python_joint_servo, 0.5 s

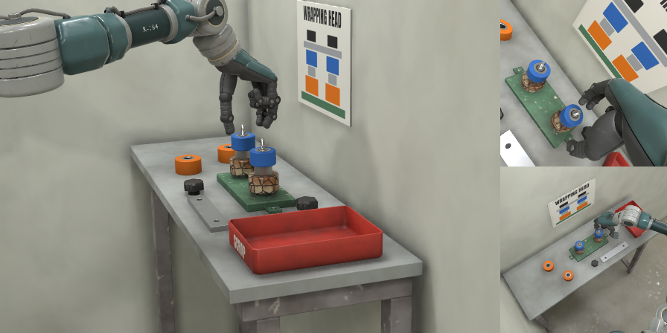R joints 76 92 -70 105 84 -59 13, 488 -436 151, 0 0 -100, 100 4 0, 58, tips 15 10 124, 24 83 125, 6 83 125, -10 40 66, -22 39 59. Torso joints 633. Base. Camera -349 -1557 455, 58 77 -26, 79 -61 -3
arm.servo_j([1.323, 1.606, -1.229, 1.835, 1.472, -1.023, 0.219])
arm.gripper.move(0.058)
arm.move_thumb(0.015, 0.010, 0.124)
arm.move_index(0.024, 0.083, 0.125)
arm.move_middle(0.006, 0.083, 0.125)
arm.move_ring(-0.010, 0.040, 0.066)
arm.move_little(-0.022, 0.039, 0.059)
torso.move(0.633)
base.move(0.000, 0.000, 0.000)

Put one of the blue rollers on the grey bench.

arm.servo_j([1.235, 1.506, -1.275, 1.685, 1.537, -0.894, 0.009])
arm.gripper.move(0.047)
arm.move_thumb(0.015, 0.016, 0.124)
arm.move_index(0.024, 0.076, 0.125)
arm.move_middle(0.006, 0.077, 0.125)
arm.move_little(-0.021, 0.039, 0.059)
